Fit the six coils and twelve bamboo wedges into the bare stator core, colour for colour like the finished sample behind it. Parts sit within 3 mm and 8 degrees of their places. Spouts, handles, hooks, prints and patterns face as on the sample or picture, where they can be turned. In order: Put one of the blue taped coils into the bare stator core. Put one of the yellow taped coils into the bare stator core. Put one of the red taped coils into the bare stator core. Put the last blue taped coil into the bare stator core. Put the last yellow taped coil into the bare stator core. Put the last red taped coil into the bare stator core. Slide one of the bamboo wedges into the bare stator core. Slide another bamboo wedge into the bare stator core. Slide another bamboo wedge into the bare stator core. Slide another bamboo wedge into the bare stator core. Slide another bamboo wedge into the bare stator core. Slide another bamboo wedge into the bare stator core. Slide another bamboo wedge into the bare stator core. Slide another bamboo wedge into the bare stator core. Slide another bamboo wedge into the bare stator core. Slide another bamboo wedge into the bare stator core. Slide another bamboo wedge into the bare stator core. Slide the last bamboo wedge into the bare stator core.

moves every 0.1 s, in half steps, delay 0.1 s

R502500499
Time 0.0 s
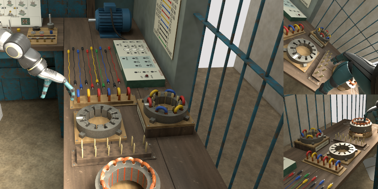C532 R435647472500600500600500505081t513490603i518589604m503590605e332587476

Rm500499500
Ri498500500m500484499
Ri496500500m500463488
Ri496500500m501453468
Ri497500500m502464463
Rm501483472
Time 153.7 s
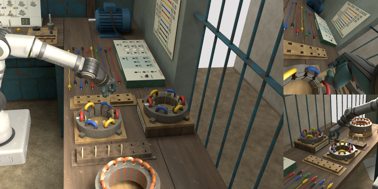C532 R476678523505600506562492578000t515532590i516544591m505538553e385609488

R500514500
hold
hold
R502500499
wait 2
R502508499498498501500
R500514500495496504500
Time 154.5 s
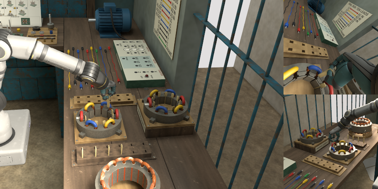C532 R476680523505600506562492578000t515532590i516544591m505538553e387609488

R500518500
R500516500497496503500
R502514499
R502514499
R502514499
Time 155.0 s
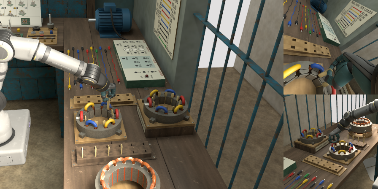C532 R476684523503600504560495580000t515532590i516544591m505538553e389610487

R500514500
hold
hold
hold
hold
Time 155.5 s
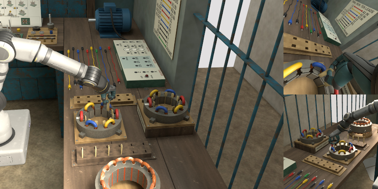C532 R476686523503600504560495580000t515532590i516544591m505538553e390611487

Rt500503499i500497499
Rt500500499i500499500
Rt500499500i500501500
Rt500498500i500502500
Rt500497500i500503499
Rt500497500i499503500
Ri499504500m500500502
Rt500500501m500499505
R502496499t500500501m500500505
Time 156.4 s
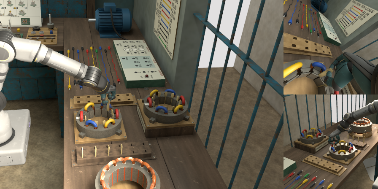C532 R476686523503600504560495580003t515528590i515549591m505537554e390611487

R502492499m500500505
R500484497m500500502
R499476498m500500502
R500474497500506500500t500505500i501495500m500500503
R500480497498518501500
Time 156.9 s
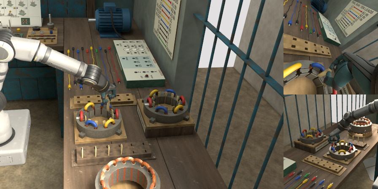C532 R476683523503600504560495580003t515528591i515550591m505537560e388610488

R500490497497526503500
R502496499495532504500t500504500i500495500m500500501
R502498499498532504500i500496500
R502500499498530504500t500504500
R502502499498526504500t500503498i500497498
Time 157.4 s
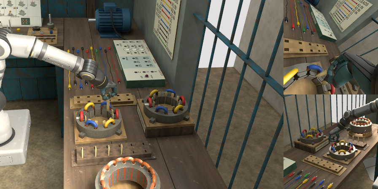C532 R476681523502600502575498566000t515534591i516544592m505537562e385609490

R503504500497522503500i501497498m500500498
R500508500498516501500m500500497
R500516500
R499524498m500500497
R500532500t501506497i501494497
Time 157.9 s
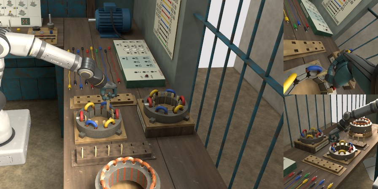C532 R476682523501600501583499556000t514534590i516543591m505537560e384608491

R499536498t502514493i502487492
R500532500t504520487i504481485m500500498
Rm500500497
hold
Rm500500498
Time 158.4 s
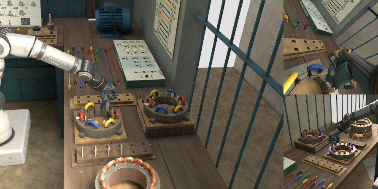C532 R476685523501600501583499556000t513535588i516543590m506537556e385609491

Rm500500498
R500526500
R500534500m500501498
R500544500
R500550500
R500554500
